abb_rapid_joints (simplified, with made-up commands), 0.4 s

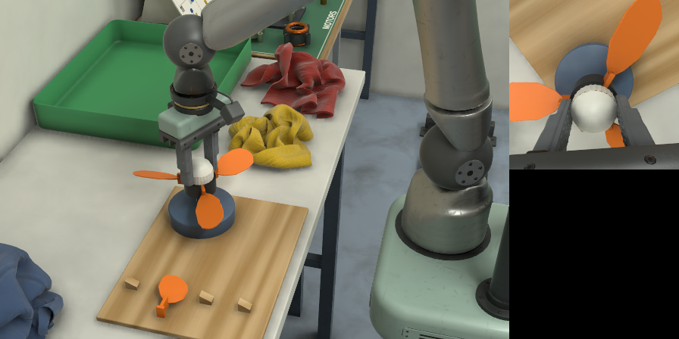R joints -28 7 -6 111 1 61 47, 428 160 107, 0 0 -100, 44 90 0, 43. Torso joints 397. Camera 74 1066 816, 22 -77 -59, -96 -27 -1
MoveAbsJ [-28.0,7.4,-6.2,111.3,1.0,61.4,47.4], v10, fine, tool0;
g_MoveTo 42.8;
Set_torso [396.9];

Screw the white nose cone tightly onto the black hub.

MoveAbsJ [-31.0,7.4,-9.4,111.4,1.4,61.2,97.4], v40, fine, tool0;
g_MoveTo 33.0;
